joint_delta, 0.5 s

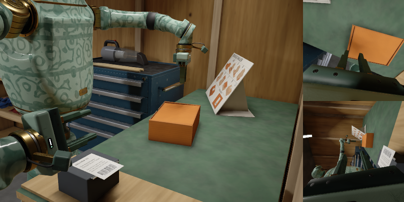R joints 56 74 -82 57 -33 115 96, 425 -447 234, 27 96 -1, 26 -8 -96, 41. L joints 95 45 -97 96 119 -99 83, 500 239 197, 2 -1 -100, 4 -100 1, 30. Torso joints 383. Base. Camera 701 -908 450, -27 92 -29, 96 29 3

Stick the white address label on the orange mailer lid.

R404520647537470484528500 L505519524536495481526500 T450 B500500500
